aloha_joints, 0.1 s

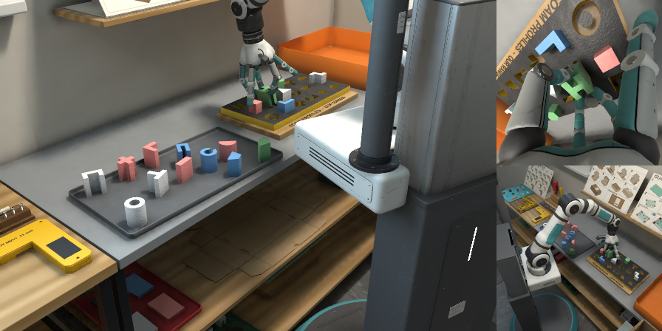R joints -9 32 98 -11 56 -5, 589 45 867, -8 -18 -98, 93 35 -14, 42, tips 0 -29 146, 104 -34 137, 17 24 147, -16 24 147, -109 -35 133. Torso joints 604. Base. Camera -677 764 1410, 78 -41 -48, -47 -88 -2
[-0.160, 0.564, 1.715, -0.195, 0.975, -0.090, 0.27, 0.000, -0.029, 0.146, 0.104, -0.034, 0.137, 0.017, 0.024, 0.147, -0.016, 0.024, 0.147, -0.109, -0.035, 0.133, 0.604, 0.000, 0.000, 0.000]

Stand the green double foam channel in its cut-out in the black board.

[-0.146, 0.559, 1.731, -0.176, 0.950, -0.112, 0.25, 0.000, -0.027, 0.145, 0.109, -0.035, 0.132, 0.017, 0.023, 0.146, -0.015, 0.023, 0.146, -0.109, -0.035, 0.133, 0.604, 0.000, 0.000, 0.000]
